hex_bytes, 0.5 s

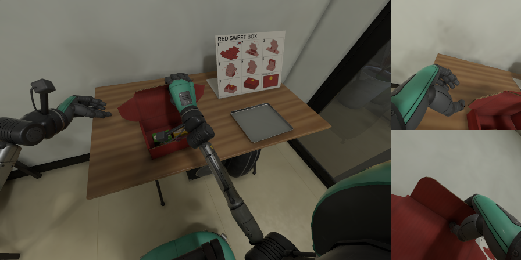R -71 327 457, -38 39 84, -16 -92 35, 2, tips 16 40 121, 21 60 124, 3 54 126, -12 59 121, -27 81 109. L -282 373 379, 62 61 50, 63 -1 -78, 36, tips 15 -21 124, 21 -72 125, 4 -72 125, -12 -73 122, -28 -75 109. Base. Head -20 41. Camera 1245, 4 77 63, 100 -6 0

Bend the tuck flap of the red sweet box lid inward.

7FA8808289F68057F3FA580080080080181E8017F586582D800800800800800800800800800800800800A0A800800800800800800800800800800800800800800800800800800800800
